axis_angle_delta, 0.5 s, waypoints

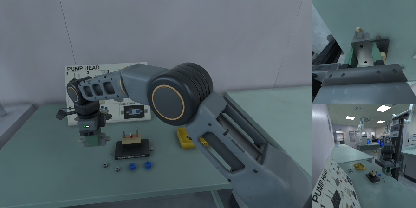R 419 456 129, 0 1 -100, 100 5 0, 36. Base. Camera -86 253 544, 87 -3 -49, -5 -100 -2

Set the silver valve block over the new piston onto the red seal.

position: 6.4 -12.0 1.9; rotation: -1.00 0.02 0.07 0.2; gripper: 0.1
base: 0.0 0.0 0.0
